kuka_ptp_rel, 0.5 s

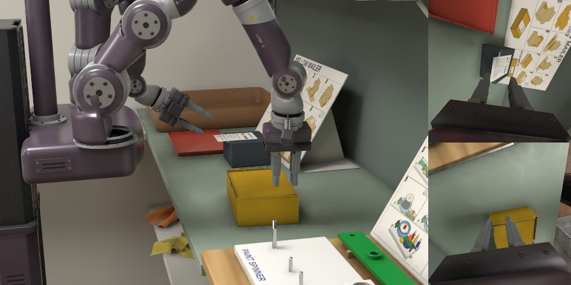R joints 10 37 0 115 16 29 -108, 431 -223 117, 1 14 -99, -99 11 1, 28. L joints 51 4 65 119 -50 -63 -96, 358 316 123, 85 -3 -53, 53 -1 85, 40. Torso joints 787. Base. Camera -5 -1613 584, 19 95 -26, 98 -21 -2

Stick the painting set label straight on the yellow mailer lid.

R: PTP_REL {A1 0.00, A2 -0.07, A3 0.02, A4 0.08, A5 0.02, A6 -0.05, A7 -0.02}
L: PTP_REL {A1 -1.53, A2 0.67, A3 1.71, A4 -0.96, A5 2.30, A6 -1.51, A7 -1.61}
